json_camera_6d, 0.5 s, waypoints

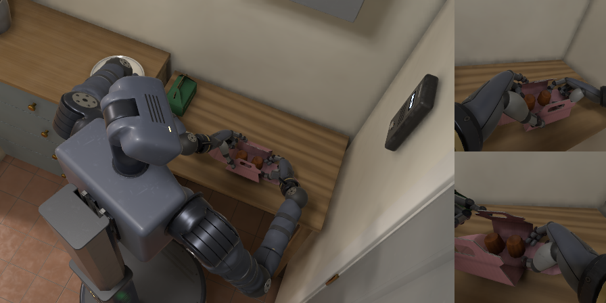R 138 59 1632, -62 1 78, 46 -80 38, 32, tips 16 24 124, 24 71 126, 7 71 125, -10 40 66, -21 39 59. L 40 4 1568, 60 58 56, -39 81 -43, 66, tips 15 8 124, 16 -104 124, 6 -43 74, -10 -40 66, -21 -39 60. Base. Camera 1448, 10 -49 -87
{"right": {"position": [0.138, 0.059, 1.632], "rotation": [-0.630, -0.600, -0.492, 0.462, -0.800, 0.383], "gripper": 0.032, "thumb": [0.016, 0.024, 0.124], "index": [0.024, 0.071, 0.126], "middle": [0.007, 0.071, 0.125], "ring": [-0.010, 0.040, 0.066], "little": [-0.021, 0.039, 0.059]}, "left": {"position": [0.040, 0.004, 1.568], "rotation": [0.701, -0.039, -0.712, -0.390, 0.815, -0.429], "gripper": 0.066, "thumb": [0.015, 0.008, 0.124], "index": [0.016, -0.104, 0.124], "middle": [0.006, -0.043, 0.074], "ring": [-0.010, -0.040, 0.066], "little": [-0.021, -0.039, 0.060]}, "base": [0.000, 0.000, 0.000]}

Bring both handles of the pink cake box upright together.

{"right": {"position": [0.136, 0.064, 1.640], "rotation": [-0.632, -0.604, -0.486, 0.460, -0.797, 0.393], "gripper": 0.042, "thumb": [0.010, 0.017, 0.125], "index": [0.024, 0.071, 0.125], "middle": [0.005, 0.075, 0.127], "ring": [-0.010, 0.040, 0.065], "little": [-0.021, 0.039, 0.059]}, "left": {"position": [0.044, -0.003, 1.571], "rotation": [0.712, -0.065, -0.699, -0.387, 0.795, -0.468], "gripper": 0.029, "thumb": [0.015, -0.015, 0.127], "index": [0.016, -0.074, 0.127], "middle": [0.006, -0.043, 0.068], "ring": [-0.010, -0.040, 0.060], "little": [-0.020, -0.040, 0.055]}, "base": [0.000, 0.000, 0.000]}
